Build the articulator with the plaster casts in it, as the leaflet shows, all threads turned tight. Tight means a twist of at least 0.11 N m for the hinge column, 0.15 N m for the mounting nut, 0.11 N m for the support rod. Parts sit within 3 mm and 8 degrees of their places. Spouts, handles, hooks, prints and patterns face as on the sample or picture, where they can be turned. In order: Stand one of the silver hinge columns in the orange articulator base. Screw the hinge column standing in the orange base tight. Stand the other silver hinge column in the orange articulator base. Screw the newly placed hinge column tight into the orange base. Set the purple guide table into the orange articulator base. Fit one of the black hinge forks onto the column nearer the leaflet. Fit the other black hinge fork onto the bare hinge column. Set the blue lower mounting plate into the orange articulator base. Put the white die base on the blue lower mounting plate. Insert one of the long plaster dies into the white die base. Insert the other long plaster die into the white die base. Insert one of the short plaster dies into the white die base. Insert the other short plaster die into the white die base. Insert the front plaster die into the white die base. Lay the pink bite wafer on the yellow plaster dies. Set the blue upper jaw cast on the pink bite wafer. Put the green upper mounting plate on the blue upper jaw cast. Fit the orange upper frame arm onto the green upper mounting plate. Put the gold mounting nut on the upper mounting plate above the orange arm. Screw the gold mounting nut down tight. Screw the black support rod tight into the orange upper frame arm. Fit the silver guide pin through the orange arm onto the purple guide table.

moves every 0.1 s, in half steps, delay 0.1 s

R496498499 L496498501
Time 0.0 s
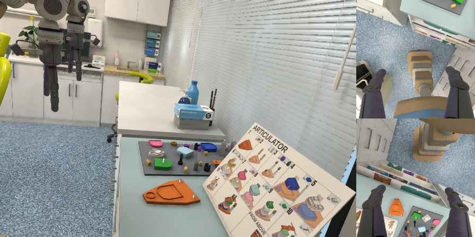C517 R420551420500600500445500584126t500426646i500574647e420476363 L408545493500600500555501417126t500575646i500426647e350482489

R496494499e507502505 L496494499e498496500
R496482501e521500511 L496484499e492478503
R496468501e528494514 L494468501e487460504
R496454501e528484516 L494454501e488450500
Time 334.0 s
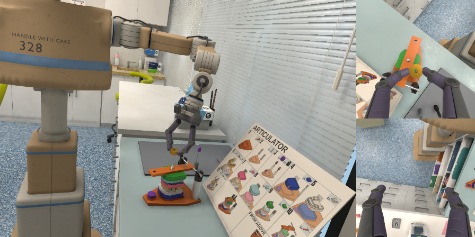C517 R362520419500600500594500533126t500426646i500574647e308451425 L511586440477593470418498558024t500521645i500481646e525506515

L496520467498482498500
L498514486
hold
L498498502
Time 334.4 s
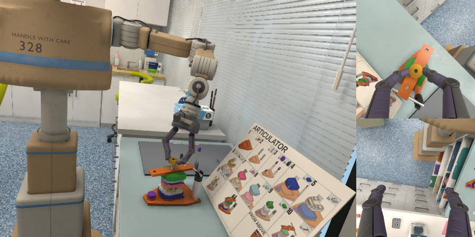C517 R362520419500600500594500533126t500426646i500574647e308451425 L511590433481593468412499548024t500521645i500481646e524509508

hold
hold
L497504504
L497510506
L499512504498498500500
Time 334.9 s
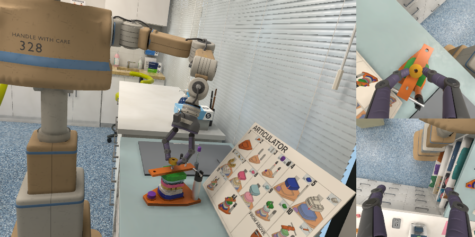C517 R362520419500600500594500533126t500426646i500574647e308451425 L511591433481593467413499548024t500521645i500481646e524509508

L498508502
L498506502
L496504501
L496502501
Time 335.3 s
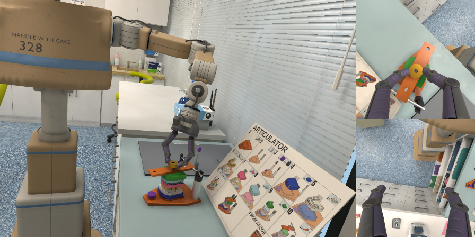C517 R362520419500600500594500533126t500426646i500574647e308451425 L511593434482592466412500548024t500521645i500481646e524510509

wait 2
L498498502t500495499i500507498
Lt500500499i500501500
Lt500502500i500498500
Lt500504500i500496500
hold
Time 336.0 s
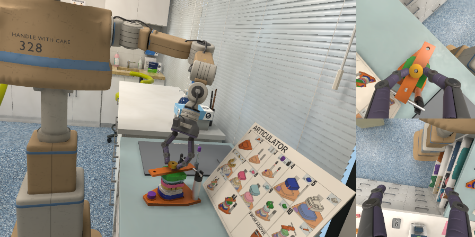C517 R362520419500600500594500533126t500426646i500574647e308451425 L511594434482592466412500548027t500523645i500480646e524511509

hold
Li500498500
Li500498500
L496496499506500497500
L494494497515500492500
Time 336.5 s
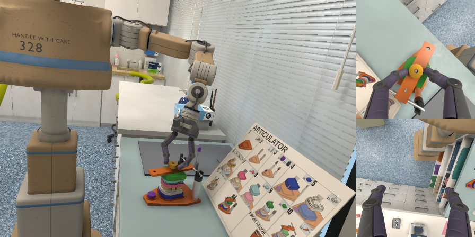C517 R362520419500600500594500533126t500426646i500574647e308451425 L511594434482592466412500548033t500526646i500476646e524511509

L491492495526500485500i500499501
L491494495537500479500
L493494495541500477500
L495494495535500478500e456478395
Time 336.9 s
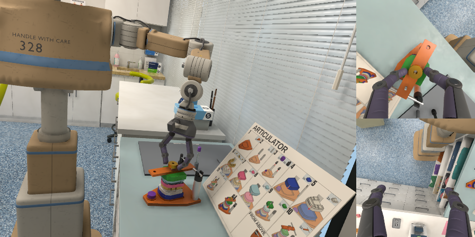C517 R362520419500600500594500533126t500426646i500574647e308451425 L511594433490598482412499548035t500526646i500474647e521509497

L494494499522500487500
L498494502511500493500
hold
hold
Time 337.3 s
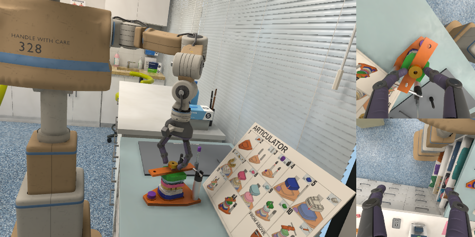C517 R362520419500600500594500533126t500426646i500574647e308451425 L511593433500600500412500548035t500526646i500474647e515506483

hold
hold
Lt500496501i500506500
hold
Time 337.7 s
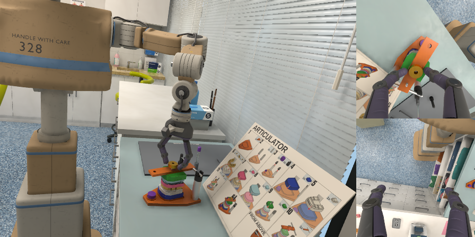C517 R362520419500600500594500533126t500426646i500574647e308451425 L511593433500600500412500548035t500526646i500474647e515506482

L497498504t500496500e497490494
Lt500497500e497492494
Lt500494498i500508497
Lt500489496i500516494
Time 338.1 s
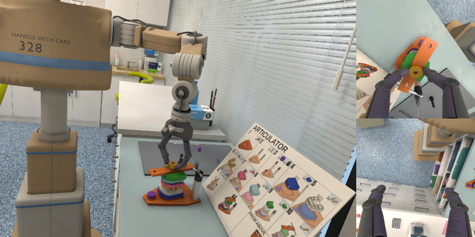C517 R362520419500600500594500533126t500426646i500574647e308451425 L511593433500600500412500548027t500522646i500479647e515504482

L498496502500504500500t500486494i500521491
L498496502500528500500t500487495i500520492
L498498502500558500500t500487495i500521492e495490491
L498498502498588500500
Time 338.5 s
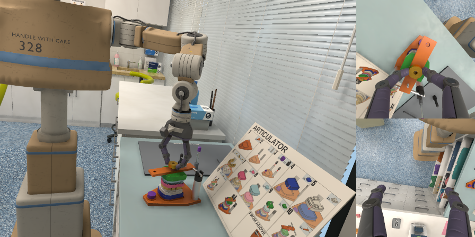C517 R362520419500600500594500533126t500426646i500574647e308451425 L511594433500600500419500559024t500520645i500480646e515505482

L497498504498608498500
L497500504500620498500e491484489
L498500502500622500500
L498498502500622500500
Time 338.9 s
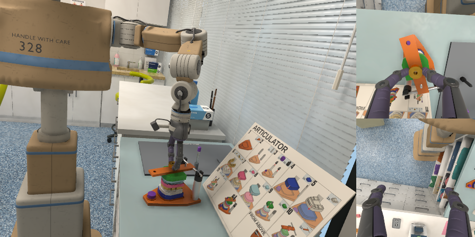C517 R362520419500600500594500533126t500426646i500574647e308451425 L511594433500600500470500595023t500520645i500480646e514502482

L497498504500618500500
L498498502500618500500
L498498502500618500500
L498498502498622500500
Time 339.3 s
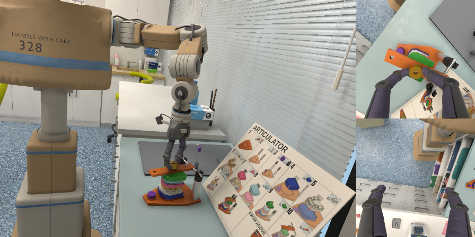C517 R362520419500600500594500533126t500426646i500574647e308451425 L511594433500600500561500580023t500520645i500481646e514499481

L498498502498620500500
L498498502500622498500e493500491
L498498502500620498500e499508496
L498498502500620500500
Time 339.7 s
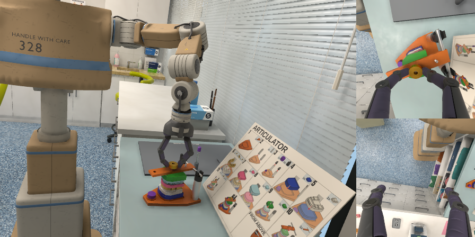C517 R362520419500600500594500533126t500426646i500574647e308451425 L511594433500600500600500507023t500520645i500481646e513496480

L498498502500620500500e500506498
L496498501498618500500
L497498504500620500500
L498498502500620500500e499500496
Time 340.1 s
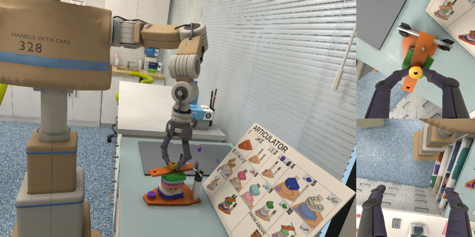C517 R362520419500600500594500533126t500426646i500574647e308451425 L511594433500600500572500431023t500521645i500481646e513497481

L498498502500622498500
L496498503498620500500e498502498
L496498503500622500500e495502493
L498498502500620500500e499508496
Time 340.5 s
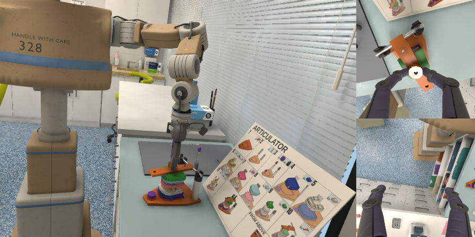C517 R362520418500600500594500533126t500426646i500574647e308451425 L511594433500600500495500400023t500521645i500481646e513496480

L498498502500620500500
L497498504498620500500e497504496
L497498504498616500500
L497498504498602500500
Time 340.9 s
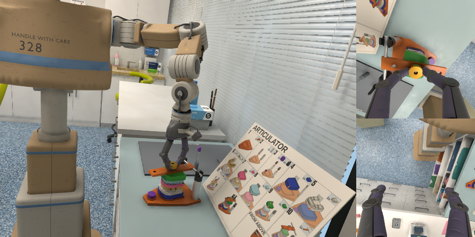C517 R362520418500600500594500533126t500426646i500574647e308451425 L511594433500600500423500437023t500521645i500481646e513497480

L498498502500582500500
L498498502500546500500
L498498502
hold
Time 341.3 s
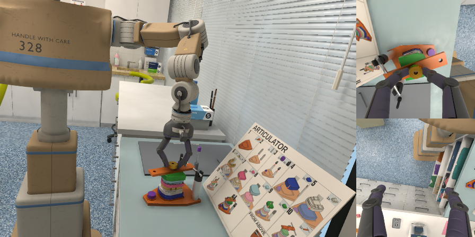C517 R362520419500600500594500533126t500426646i500574647e308451425 L511594433500600500402500480023t500521645i500481646e512495480

hold
Lt500493498i500510497
Lt500499500i500501500
Lt500502500i500498500
Lt500504500i500496500
Lt500504500
hold
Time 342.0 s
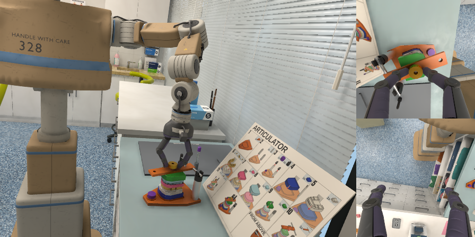C517 R362520419500600500594500533126t500426646i500574647e308451425 L511594433499600500402500480029t500524646i500478646e512495480

Li500498500
Li500498500
Lt500501500
hold
L498496502500486498500i500499500
L498496502500458498500
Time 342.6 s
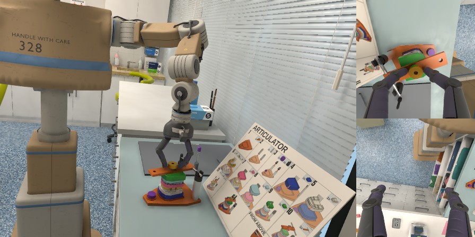C517 R362520419500600500594500533126t500426646i500574647e308451425 L511594433500600500402500479035t500526646i500475646e512495480

L497498504500426500500
L497498504500400500500
L497498504500386500500
L498496502500378500500
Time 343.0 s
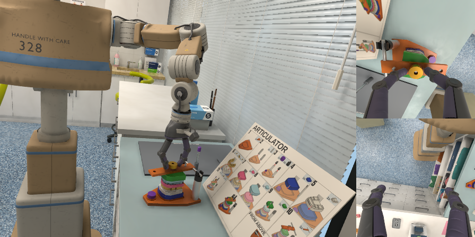C517 R362520419500600500594500533126t500426646i500574647e308451425 L511594433500600500428500430036t500526646i500474646e513498481

L498496502500378500500
L496496503500380500500
L496496501500376500500
L498496502500378500500e497504496
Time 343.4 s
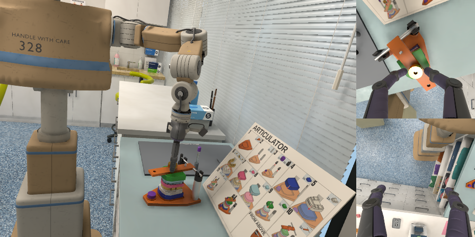C517 R362520419500600500594500533126t500426646i500574647e308451425 L511594433500600500506500400036t500526646i500474646e514501482

L498496502500378500500
L496496501500380500500e497498494
L496498503500378500500
L496496501500378500500e495496493
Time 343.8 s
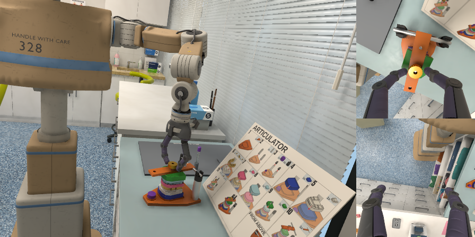C517 R362520419500600500594500533126t500426646i500574647e308451425 L511594433500600500579500438036t500526646i500474646e514502482

L497496504500376502500
L498494502500380502500e499498496
L497498504502378500500
Re503502496 L498496502500378500500e495498491
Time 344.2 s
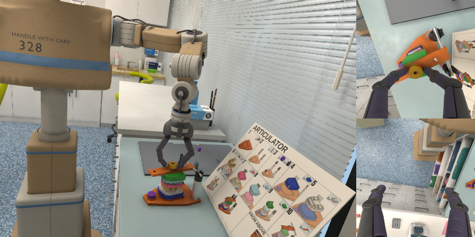C517 R362520419500600500594500533126t500426646i500574647e308451425 L511594433500600500598500520036t500526646i500474646e515503482

L498498502500380500500
L498496502500376500500e497498496
L496496501500376500500e497498494
L496494503500378500500e499498496
